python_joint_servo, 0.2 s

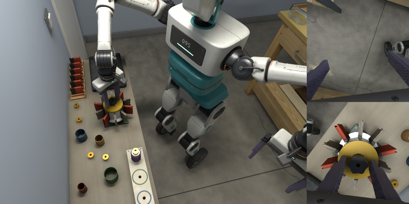R joints 121 16 -127 89 -56 67 138, 485 -88 985, 0 0 -100, 99 13 0, 50. L joints 35 120 -25 100 116 -98 -3, 275 549 1127, 0 0 -100, 0 -100 0, 128. Torso joints 379. Base. Camera 739 494 1812, -39 -45 -80, -79 62 4
right.servo_j([2.118, 0.280, -2.216, 1.551, -0.985, 1.172, 2.413])
right.gripper.move(0.050)
left.servo_j([0.614, 2.086, -0.436, 1.746, 2.026, -1.719, -0.054])
left.gripper.move(0.128)
torso.move(0.379)
base.move(0.000, 0.000, 0.000)

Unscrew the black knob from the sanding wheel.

right.servo_j([2.142, 0.261, -2.254, 1.551, -0.948, 1.147, 2.665])
right.gripper.move(0.010)
